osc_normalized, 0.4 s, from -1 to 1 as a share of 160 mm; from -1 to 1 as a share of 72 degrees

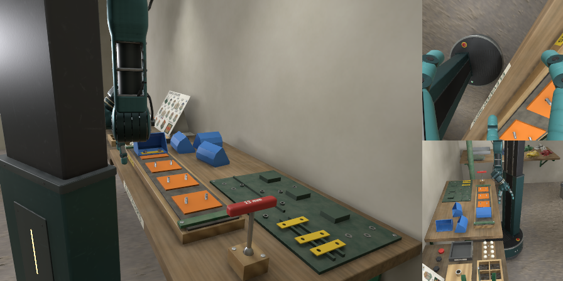R 177 223 950, 0 3 -100, 82 -57 -2, 148, tips 0 -84 152, 73 42 152, -73 42 152. Base. Camera -388 -516 1242, 83 50 -26, 52 -85 4

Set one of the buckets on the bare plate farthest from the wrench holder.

[0.677, -0.098, 0.104, 0.066, -0.046, -0.203, -0.99, 0.000, 0.000, 0.000, 0.000, 0.000, 0.000, 0.000, 0.000, 0.000, 0.000, 0.000, 0.000]
